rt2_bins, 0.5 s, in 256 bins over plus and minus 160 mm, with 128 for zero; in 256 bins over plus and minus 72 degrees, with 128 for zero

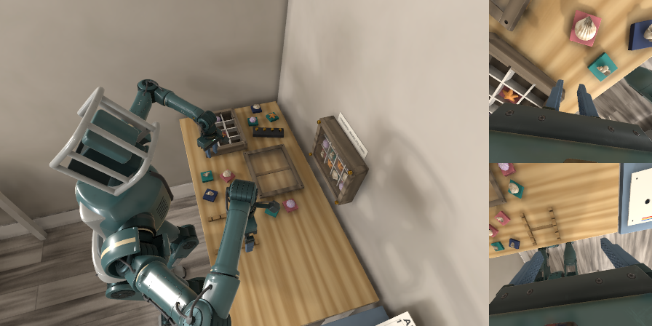R 358 -213 321, 0 0 -100, 0 -100 0, 110. L 358 311 87, 1 0 -100, -86 -51 -1, 28. Base. Camera 242 -619 1180, 17 60 -78, 96 -28 0

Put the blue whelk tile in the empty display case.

0 128 128 128 128 128 128 0 99 33 129 128 128 164 190 128 128 128
